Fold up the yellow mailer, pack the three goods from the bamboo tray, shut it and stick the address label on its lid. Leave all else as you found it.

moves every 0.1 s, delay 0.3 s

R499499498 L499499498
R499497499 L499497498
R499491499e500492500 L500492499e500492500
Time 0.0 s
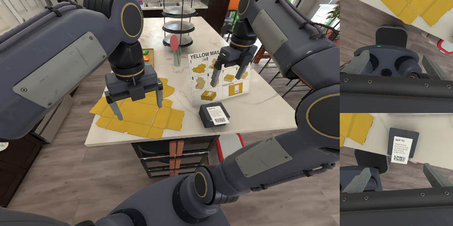C550 R555574352500600500592500539110e565535277 L478573312500600500592500540110e437532249 E476550

R500484498e500483499 L500484499e500483500
R500477498e500478499 L500477498e500478500
R500473498e500479501 L499473498e501479501
R499473499e500480502 L499474498e501480501
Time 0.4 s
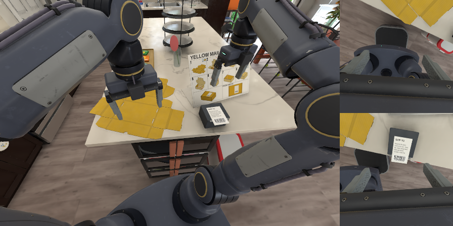C550 R555574352500600500592500540110e565535277 L478572312500600500592500540110e437533249 E476550

R499476499e500479501 L500477499e500479500
R499479498e500478499 L500480499e500478500
R500479498e500478499 L499480499e500478500
R500477498e500478500 L499477498e500478500
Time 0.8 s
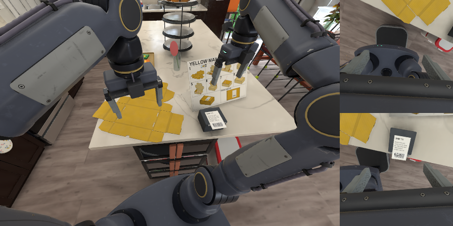C550 R555572352500600500592500540110e565535277 L478571312500600500592500540110e437533249 E476550

R500478499e500479500 L500478498e500479499
R499479499e500479500 L500479498e500479499
R499483498e500479498 L499483498e499479499
R499491498e500485498 L499491499e498485499
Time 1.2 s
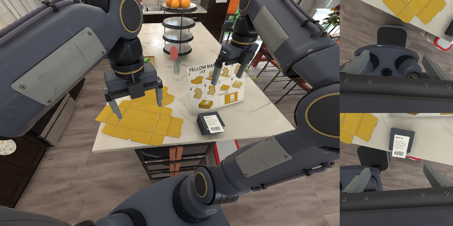C550 R555573352500600500592500539110e565536277 L478571312500600500592500540110e437534249 E476550

hold
hold
hold
hold
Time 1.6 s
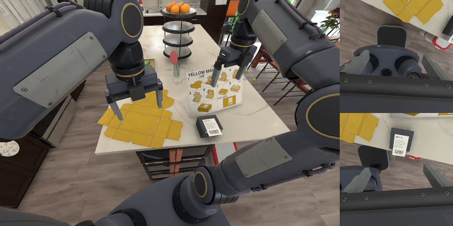C550 R555575352500600500592500539110e565535277 L478573313500600500592500540110e437533249 E476550

hold
E511498
E535494
E565489
L499499498 E584486
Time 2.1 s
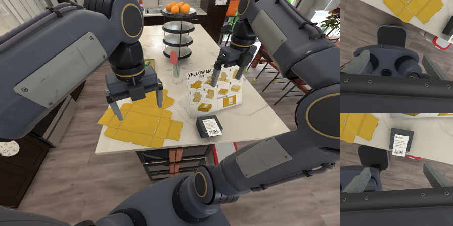C550 R555574352500600500592500540110e565535277 L478573313500600500592500540110e437532249 E476550

E581486
E557490
hold
hold
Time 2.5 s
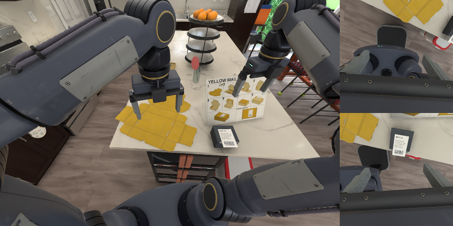C547 R585575333500600500599500514110e574536258 L500574315500600500599500515110e444533264 E491547

hold
hold
hold
hold
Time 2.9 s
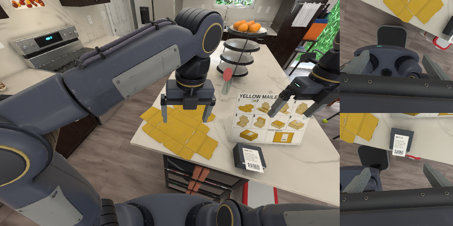C546 R599576319500600500600500500110e577536247 L512574314500600500600500500110e449534271 E500546

hold
B501505494
B503515483
B506526469
B509537457
R497498499 B511545446
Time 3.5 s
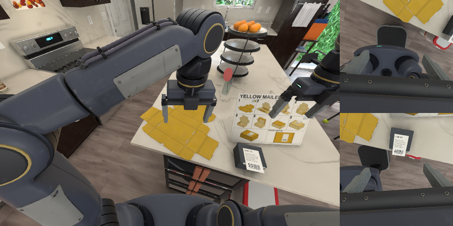C546 R599576319500600500600500499110e577536247 L512574313500600500600500500110e449534271 E500546

B513552437
B516559429
B517562426
B517563424
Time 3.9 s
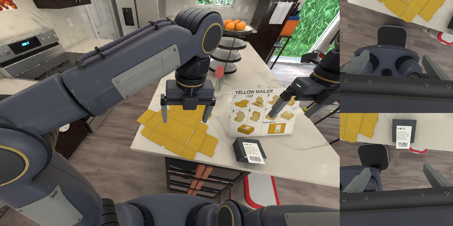C546 R599576319500600500600500500110e577536247 L512574314500600500600500500110e448534272 E500546

B517564423
B516562426
B515557432
B513549441
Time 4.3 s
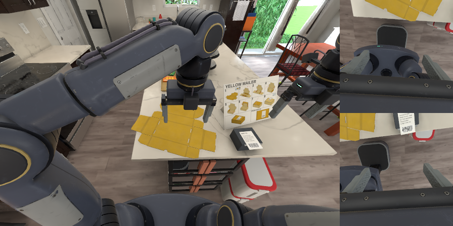C546 R599576319500600500600500500110e581536248 L513574314500600500600500500110e452534270 E500546

B510541450
B507531462
B505521475
B502510488
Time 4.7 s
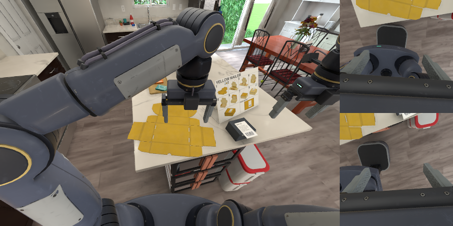C546 R599575319500600500600500499110e580536247 L513574313500600500600500500110e452534270 E500546

hold
hold
hold
hold
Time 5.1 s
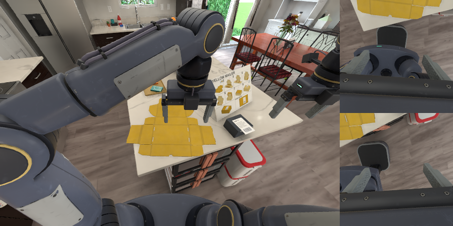C546 R599576319500600500600500500110e578536246 L513574313500600500600500500110e450534271 E500546

hold
hold
hold
L499500500
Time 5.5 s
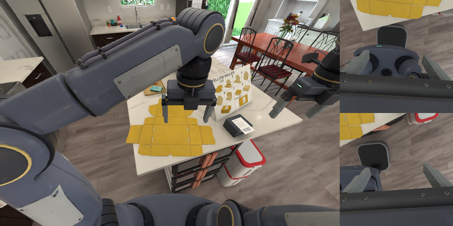C546 R599576319500600500600500500110e578536246 L513574313500600500600500500110e449534272 E500546

L499504507499500499500
L499512522498500498500
L498524542497500497500
L494536560497500496500e514509529
L485548575497500494500e514514536
L473560585498500494500e512519543
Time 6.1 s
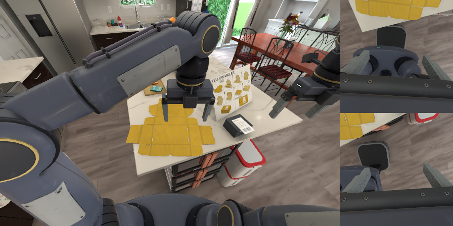C546 R599576319500600500600500500110e578536247 L513576318501600498600499500110e450534274 E500546

L458570590500499495500e507525549
L444576586502499496500e501530550
L433579577504499498500e495533548
L426578565504500500500e490535544
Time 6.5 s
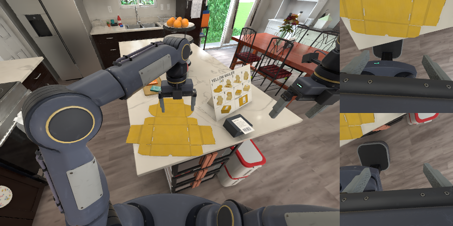C546 R599576319500600500600500500110e577536246 L505600353509599493600491500110e457543295 E500546

L428570549504501502500e488533537
L437558534504501502500e488529528
L450544522504501502500e490522520
L469526511
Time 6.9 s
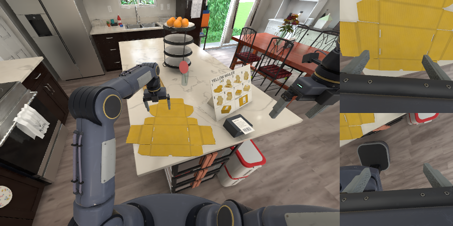C546 R599576319500600500600500500110e577536246 L481629381511599496599489500110e455554309 E500546

L487510503
L497501500501500501500
hold
hold
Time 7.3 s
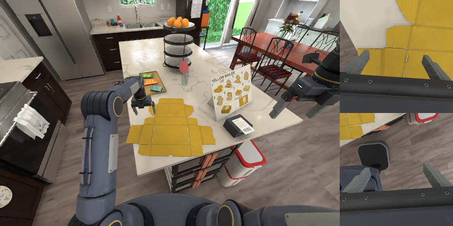C546 R599576319500600500600500500110e578536245 L460649392509600499600491498110e450564318 E500546

hold
hold
L500499498
hold
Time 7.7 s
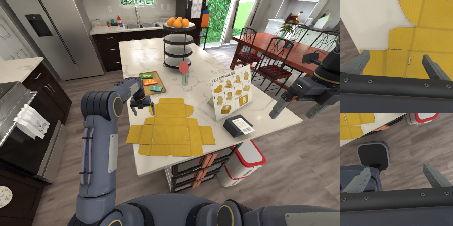C546 R599576319500600500600500500110e578536246 L460649392508600500600492498110e450564319 E500546

L499499498
hold
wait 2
R499500499
R499502503
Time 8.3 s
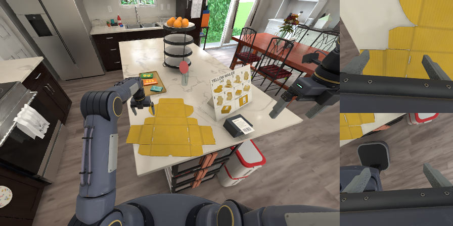C546 R599576319500600500600500500110e578536246 L460649392508600500600492498110e450564318 E500546

R497505511500500501500
R496510520500499503500
R493516528501499504500
R490522536501500504500
R486527543501500505500
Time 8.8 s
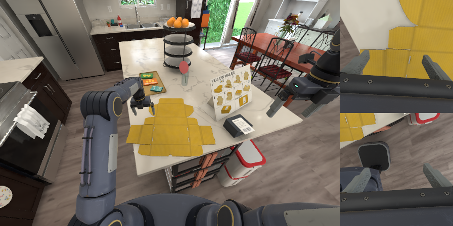C546 R599577322499600500600501500110e578536248 L460649392508600500600492498110e450564318 E500546

R482532547500500505500e502507544
R477537551500500504500e497509549
R470541554500500503500e493511552
R466546554500501503500e491514554
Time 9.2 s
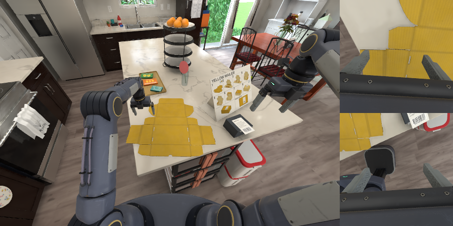C546 R594588339492600500600508500110e581538260 L460649392508600500600492498110e450564318 E500546

R462548551500501502500e485517553
R459550548500501501500e479519552
R456551544e475521549
R457550539501501499500e472522544
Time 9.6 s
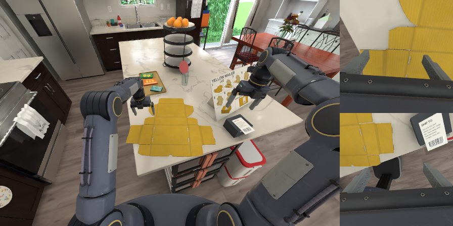C546 R582606361487599499599513499110e579543281 L460649392508600500600492498110e450564318 E500546

R458548533e470523539
R460543527501500498500e470521533
R464539521502500497500e471520527
R469534516502500497500e473519522
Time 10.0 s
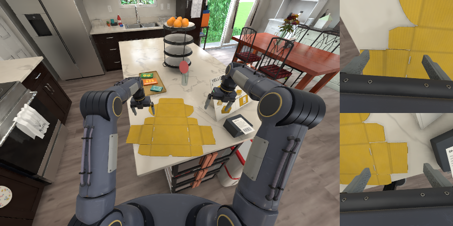C546 R564628380487599498599513498110e569551302 L460649392508600500600492498110e450563318 E500546

R475528512e478516517
R481520509501500498500e483513513
R488513504e489509508
R494506501e494505504
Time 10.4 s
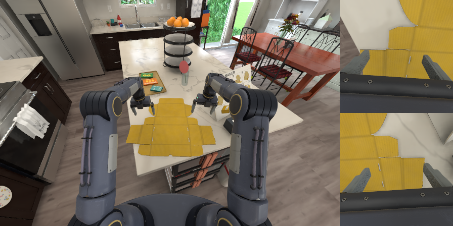C546 R549646389491600499600509499110e555561315 L460649392508600500600492498110e451563318 E500546

R498501499501500500500
R500499499
hold
L500499499
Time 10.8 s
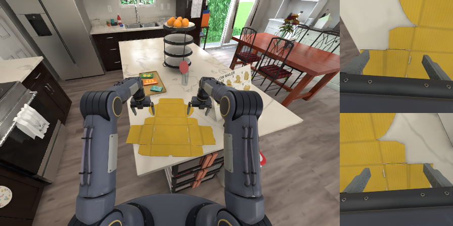C546 R545650391492600500600508499110e552563317 L460649392508600500600492498110e451564318 E500546

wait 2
R500498498
hold
R500499498
hold
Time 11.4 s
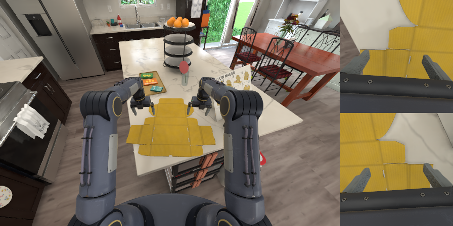C546 R545650391492600500600508499110e552563317 L460649392508600500600492498110e451564318 E500546

hold
R500510499500500500460 L500510499500500500460
R500522499500500500460 L500522500500500500460
R501528499500500500460 L501528501500500500460
R501526500500501500460 L501527501
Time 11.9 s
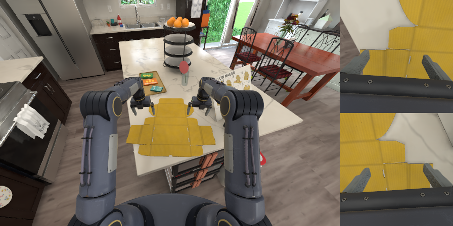C546 R545650391492600500600508499110e552563317 L460650392508600500600492498110e451564318 E500546

R500526499500501500467 L500526500500500500460
R500526499 L500525500500500500467
R500522499 L501522500
R500517499 L500518499
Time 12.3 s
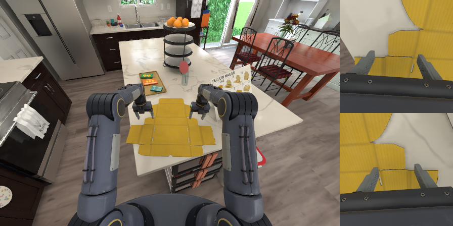C546 R546661391492600500600508498066e552567320 L460662392508600500600492498080e451568321 E500546

R500509499 L500510499
hold
hold
R495500499 L505500499
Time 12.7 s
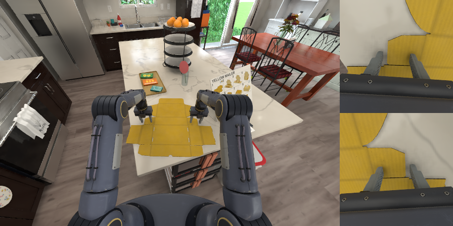C546 R546671391492600500600508498055e552571323 L460670393508600499600492498054e451573324 E500546

R490500499 L510500499
R488500500 L512500499
R492500500 L508500498
R494500499 L506499498
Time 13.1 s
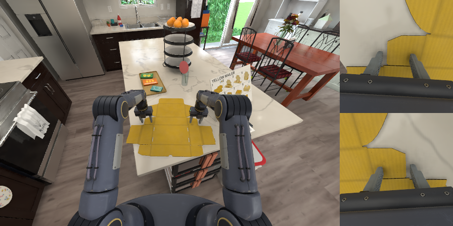C546 R544671391493600500600507498055e551572323 L462670393507600500600493499055e452573324 E500546

hold
R494495499 L506494499
R494490499 L506490499
R493486499 L507486498
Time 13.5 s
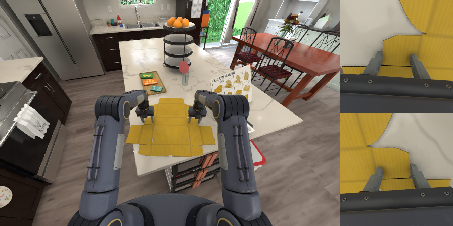C546 R543671391494600500600506497057e550572323 L462670393506600500600494499056e453573324 E500546

R492485499 L508485498
R490485499 L510484498
R491486499500500503500 L509486499500501497500
R503491499500500506500 L497491499500501494500
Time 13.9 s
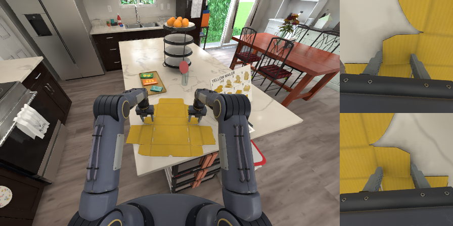C546 R543667391494600500600506498057e550570322 L463667393506600500600494499057e453572323 E500546

R516498499501500508500 L484498499500500492500
R519513499501500507500 L481512500500499493500
R508523499500500506500 L492523499500500494500
R493519499 L507519499
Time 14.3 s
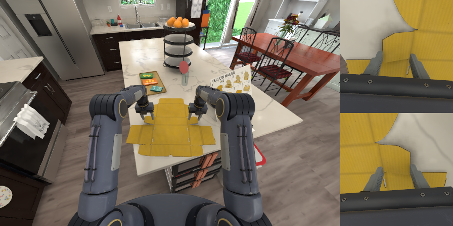C546 R545663391488599500599512498055e554568321 L461663393512599499599488498054e449570322 E500546

R483504500 L517505499
R480492499501499502500 L518491498501500499500
R488485499501500503500 L511484498501500497500
R484478499501500506500 L515478498500500494500
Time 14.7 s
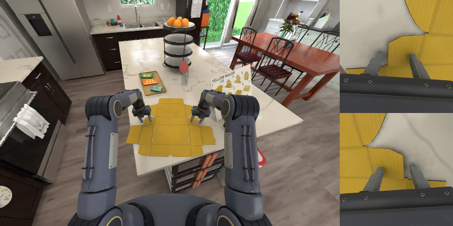C546 R545669391483599500599517497055e557572323 L461669393517598499598483498054e446573324 E500546

R480478499500500508500 L519478498500500492500
R476479499500499511500 L523480498500500489500
R474482499500499513500 L525483498499501487500
R479484499500500511500 L520484499499500489500
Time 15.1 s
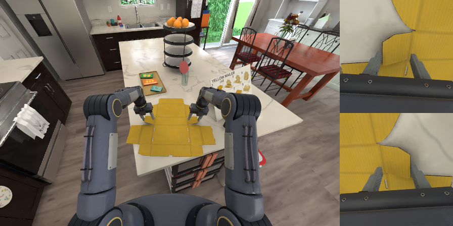C546 R540662391479598501598521497057e557568321 L465661393522598500598478499057e447570322 E500546

R479486499500500509500 L520485499500500491500
R479490499500500508500 L521490498501500492500
R479494499500500508500 L522494498500500493500
R478499499501500508500 L522499498500500493500
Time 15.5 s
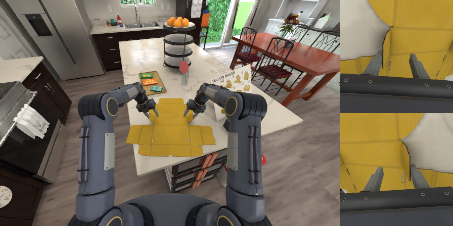C546 R532656391465594500594535498055e559567320 L474656392535594499594465499055e444569321 E500546

R479502499501500507500 L522502499500500492500
R479506499500500508500 L520506498500500491500
R481510499500500509500 L518510499500500491500
R484513500500500508500 L515513499500500493500
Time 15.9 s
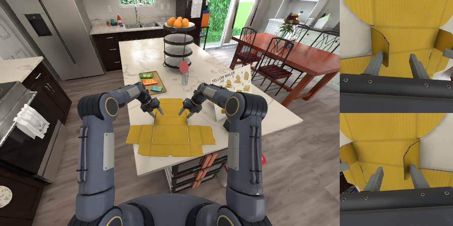C546 R521655391454589501589546498055e559568320 L484654392546589499589454498055e444570322 E500546

R488515499500500506500 L513515498500500495500
R490517499500500504500 L510517498500500496500
R493517499500500503500 L507517498500500497500
R496510499 L503511499
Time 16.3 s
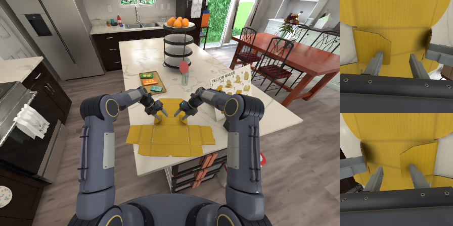C546 R515659392445584501584555498055e561572323 L491659392554584499584446498055e443573324 E500546

hold
R499504499500500500500
hold
R499500499500500498500 L501500499500500501500
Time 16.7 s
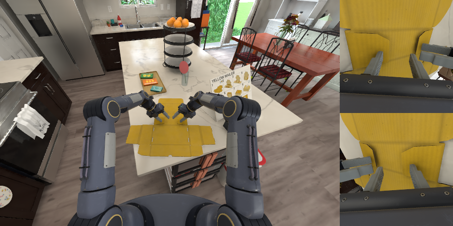C546 R513664392442582501582558498054e561576325 L493664393557582499582443498054e442577327 E500546

R501484499500500490500 L499484499500500510500
R506465498500500481500 L494465498500500519500
R514454495500500476500 L487453495501500524500e535470481
R522457491500500476500 L478457492501500524500e529474481
R532475485500500483500 L467475487500500517500e509479483
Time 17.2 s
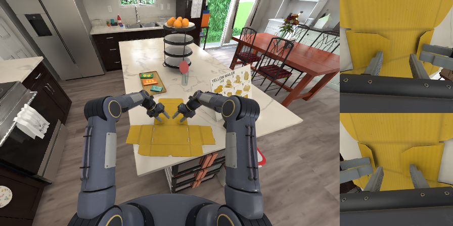C546 R513662392448585501585552498055e559574323 L493662392552585498585448499054e445575325 E500546

R541491480500500490500e504479483 L458491482500500510500
R546501476500501494500 L453501477500500506500
R546501475500500495500 L453502476500500505500
R545502475500500495500 L454502477500500504500
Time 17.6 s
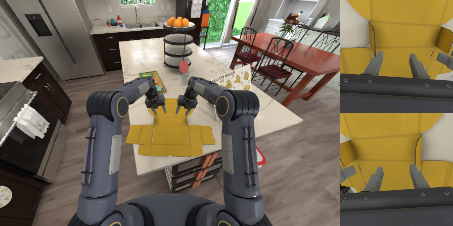C546 R521646389476597501597524498055e549561316 L484646390524597500597476498054e455563317 E500546

R545503476500500496500 L455503478500500504500
R545503475499500496500 L454503477500500505500
R545503476499500495500 L454503477500500505500
R545503476500500495500 L454502477500500504500
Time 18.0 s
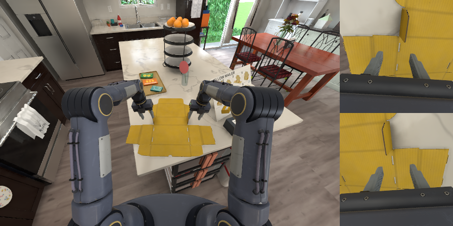C546 R543648377484599501599516498055e558552306 L462647379516599500599484498054e444554308 E500546

R541502477500500496500 L458503479500500504500
R526501485 L474501486
R510500494 L490500495
R501500499
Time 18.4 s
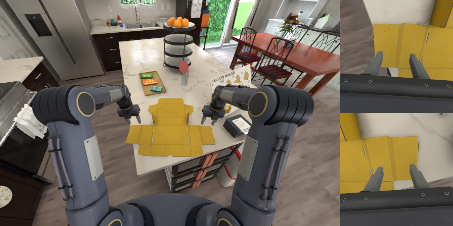C546 R560649369490599500599510498055e563549301 L445649371511599500599489498054e439550303 E500546

R500500500500500499500
hold
hold
hold
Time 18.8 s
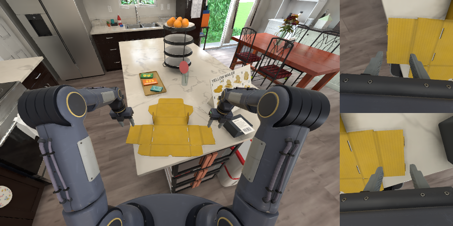C546 R567650365491600500600509498055e566548299 L438649368509600500600491498054e436549301 E500546

R499519499 L500519498
R499538500 L499539497
R499543501500499500500 L499545498
R499537500 L500537498500499500500
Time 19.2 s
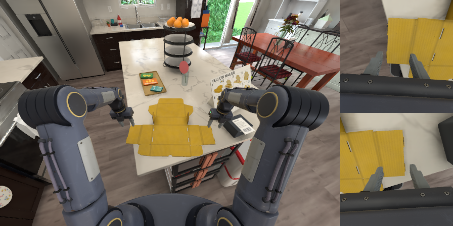C546 R567650365492600500600508498055e566548299 L438649368508600500600492498054e436549301 E500546

R499526498 L500527497
R500516498 L500517497
R498508499 L502508498
R495502499 L505502499
